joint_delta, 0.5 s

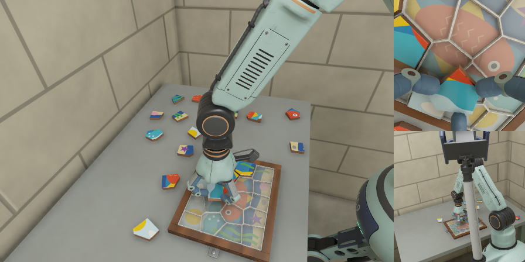R joints -11 29 114 -4 29 -75, 424 89 43, 0 0 -100, 2 100 0, 42, tips 0 -31 133, 23 14 132, -25 14 133. Torso joints 276. Base. Camera 315 467 580, 29 -71 -64, -94 -33 -5

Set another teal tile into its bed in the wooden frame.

R480507490504503469485t500504498i493498497m508495496 B500500500
